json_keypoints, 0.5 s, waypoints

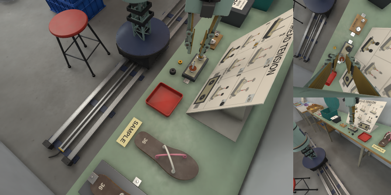R 655 -485 889, 0 -1 -100, 94 35 0, 32. Camera 792 -947 1381, -31 34 -89, 82 56 -7
{"arm": {"points": [654.6, -484.1, 1009.2, 630.7, -494.1, 889.2, 679.4, -475.8, 889.2]}}

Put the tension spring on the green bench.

{"arm": {"points": [653.3, -484.5, 928.9, 629.1, -494.2, 808.9, 677.7, -475.9, 808.9]}}
